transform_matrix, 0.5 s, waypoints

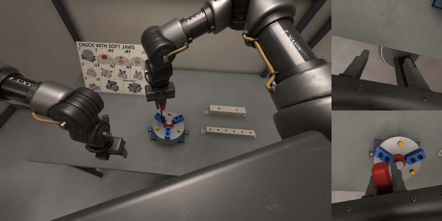R 471 -108 1019, 2 -1 -100, -11 -99 1, 17. L 332 121 973, 0 0 -100, -38 -92 0, 69. Base. Head -17 56. Camera 118 -21 1511, 54 -17 -82, -30 -95 0
right matrix: 0.993 -0.114 0.023 0.471 -0.114 -0.993 -0.011 -0.108 0.025 0.009 -1.000 1.019; gripper: 0.017
left matrix: 0.924 -0.383 0.003 0.332 -0.383 -0.924 -0.002 0.121 0.004 0.001 -1.000 0.973; gripper: 0.069
base: 0.000 0.000 0.000
head: -0.301 0.970

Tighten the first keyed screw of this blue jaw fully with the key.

right matrix: 0.861 -0.508 0.024 0.471 -0.507 -0.861 -0.025 -0.111 0.034 0.009 -0.999 1.020; gripper: 0.000
left matrix: 0.924 -0.383 0.009 0.332 -0.383 -0.924 -0.007 0.121 0.011 0.003 -1.000 0.973
